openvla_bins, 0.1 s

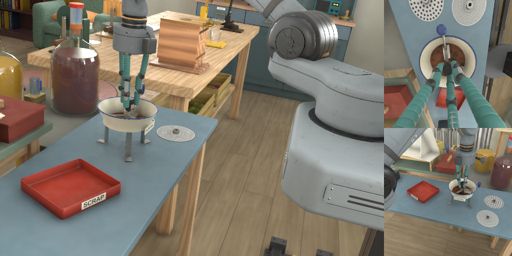R -170 -75 1159, -12 91 39, 93 -3 35, 26. Camera 550, 12 -91 -39

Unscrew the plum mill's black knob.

129 128 127 127 131 128 73
